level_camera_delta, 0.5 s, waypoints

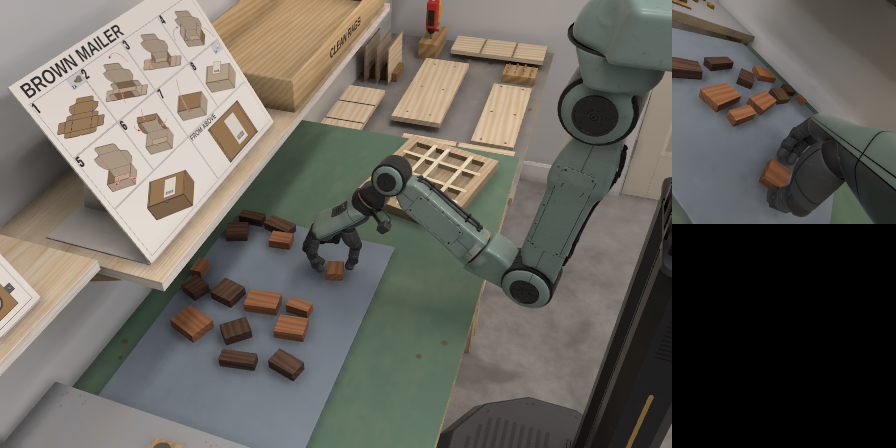R -35 1005 1083, 0 100 0, -100 0 9, 46, tips 19 24 149, 31 88 150, 8 89 150, -14 48 80. Base. Camera 1050, -2 64 77, 100 3 0

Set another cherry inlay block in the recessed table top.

R500506500500500500490t500505500i500495500m500495500r500499500 B500500499
